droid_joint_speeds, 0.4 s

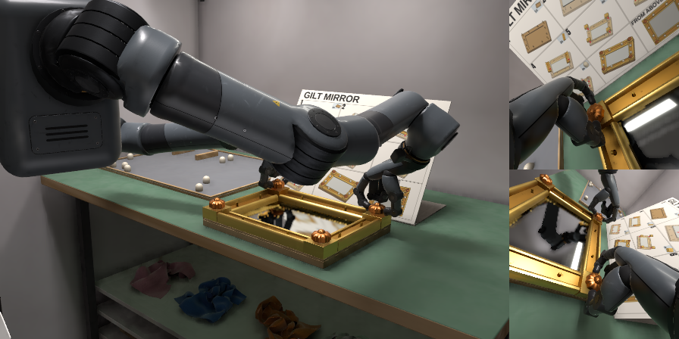R joints 52 33 -32 60 86 -82 -69, 659 -166 46, 0 1 -100, 2 100 1, 17, tips 17 24 108, 26 71 109, 6 44 75, -13 40 67. L joints 31 32 -48 106 9 -89 73, 585 106 49, 1 0 -100, -96 -28 -1, 18, tips 17 -23 108, 26 -71 109, 6 -44 75, -13 -40 67. Torso joints 632. Base. Camera -112 -860 393, 53 81 -25, 84 -55 1

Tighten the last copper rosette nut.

[-0.30, 0.15, 0.05, 0.53, -0.26, 0.38, 0.81, 0.99, 0.005, 0.035, -0.012, -0.003, -0.037, -0.016, 0.000, -0.001, -0.012, 0.000, 0.000, -0.011, -0.01, 0.27, 0.01, 0.12, 0.34, 0.48, -0.55, 0.99, 0.004, -0.034, -0.013, -0.002, 0.036, -0.017, 0.000, 0.000, -0.012, 0.000, 0.000, -0.012, 0.001, 0.000, 0.000, 0.000]
